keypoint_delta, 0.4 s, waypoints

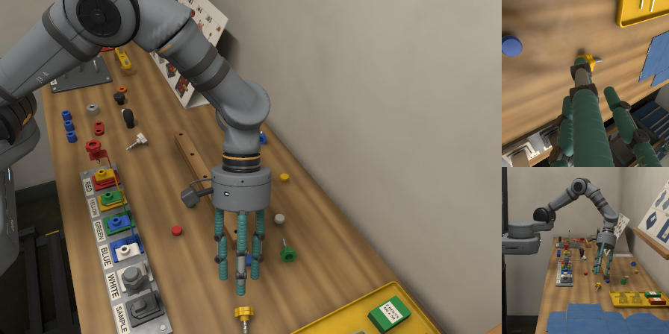R 4 593 341, 1 86 -50, 90 -23 -38, 50. Base. Camera 672, 3 69 73, 100 -4 0

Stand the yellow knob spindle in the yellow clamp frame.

R505520488506502501506500502 B500500500
